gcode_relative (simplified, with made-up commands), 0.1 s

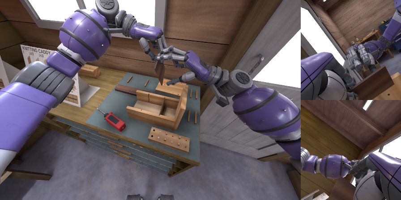R 470 -53 301, 29 86 -42, 14 40 91, 92, tips 14 -7 124, 24 100 125, 6 100 125, -10 41 66. L 528 -35 312, -12 -42 -90, 21 87 -44, 0, tips 15 -38 124, 23 -54 126, 7 -53 126, -10 -42 56. Base. Head 0 49. Camera 161 0 500, 66 0 -75, 0 -100 0

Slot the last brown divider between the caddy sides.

T1 G91 G1 X-0.7 Y-0.7 Z0.8 A0.0 B0.0 C0.0 S92.2
